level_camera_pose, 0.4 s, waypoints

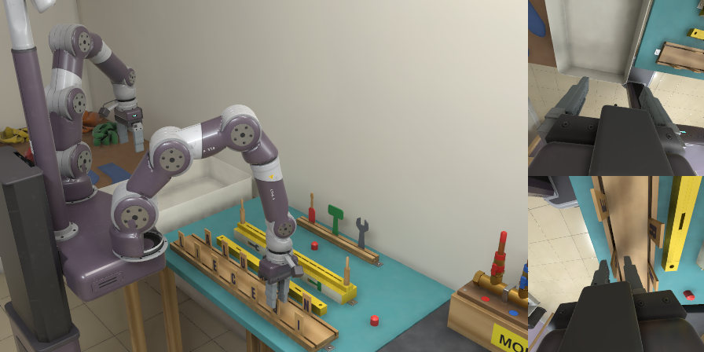R 10 944 1259, -6 100 -5, 76 8 64, 29. L -451 709 1792, 0 100 0, 64 0 -77, 94. Base. Camera 1860, -1 42 91, 100 2 0
R502736565494600495576508564029 L387677698500600500564500423094 B500500500

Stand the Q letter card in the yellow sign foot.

R502736565494600495577508563000 B500499500
